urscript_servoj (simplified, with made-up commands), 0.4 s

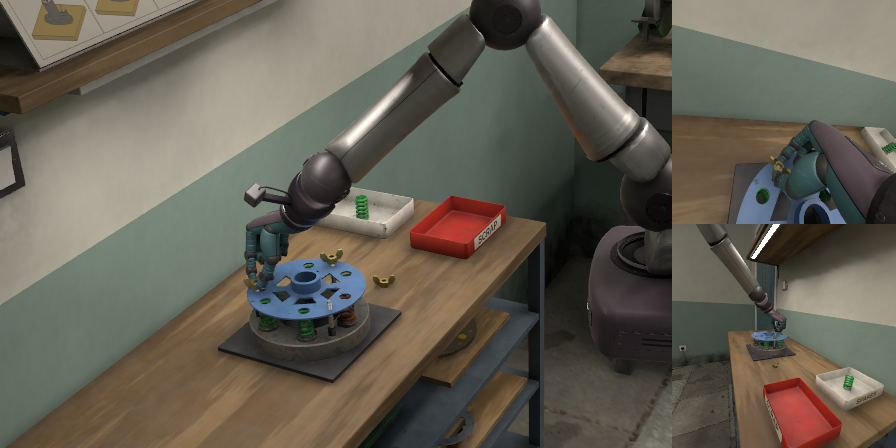R joints -3 39 12 91 112 -28 -65, 679 77 947, 22 24 -95, 73 -68 0, 4, tips 15 31 124, 17 56 126, 6 43 71, -10 40 63, -21 39 57. Torso joints 675. Camera 80 1542 1815, 27 -85 -44, -96 -26 -8
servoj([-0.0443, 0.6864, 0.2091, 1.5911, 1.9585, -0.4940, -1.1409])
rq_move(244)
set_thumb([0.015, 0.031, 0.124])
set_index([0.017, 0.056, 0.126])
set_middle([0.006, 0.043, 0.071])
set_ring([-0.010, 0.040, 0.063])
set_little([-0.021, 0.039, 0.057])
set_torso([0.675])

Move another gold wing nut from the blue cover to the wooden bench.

servoj([-0.0335, 0.6685, 0.2268, 1.5919, 1.9801, -0.5085, -1.1686])
rq_move(255)
set_thumb([0.016, 0.042, 0.121])
set_index([0.019, 0.041, 0.121])
set_middle([0.006, 0.043, 0.066])
set_ring([-0.010, 0.040, 0.058])
set_little([-0.020, 0.040, 0.054])
